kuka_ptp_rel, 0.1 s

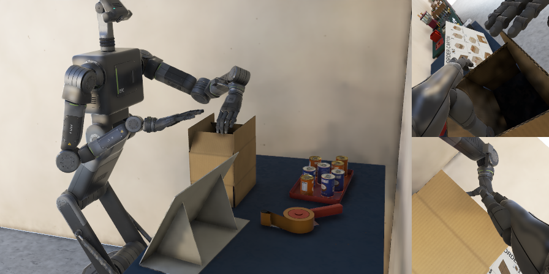R joints -13 12 -26 136 -12 -34 6, 390 -55 1023, 74 20 -64, 56 34 76, 30, tips 56 104 75, 27 144 97, 4 153 102, -17 145 98, -39 121 88. L joints 64 10 -42 67 74 -89 -47, 532 6 1040, 0 0 -100, -2 100 0, 96, tips 15 37 106, 21 -130 107, 4 -130 108, -13 -131 104, -31 -125 84. Torso joints 379. Base. Camera 1248 -1708 1592, -41 86 -30, 91 42 -4

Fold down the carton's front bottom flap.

R: PTP_REL {A1 -0.44, A2 -0.19, A3 0.14, A4 -0.76, A5 -0.66, A6 1.68, A7 -0.13}
L: PTP_REL {A1 -1.52, A2 0.02, A3 -0.36, A4 -0.40, A5 -0.60, A6 1.37, A7 -1.16}
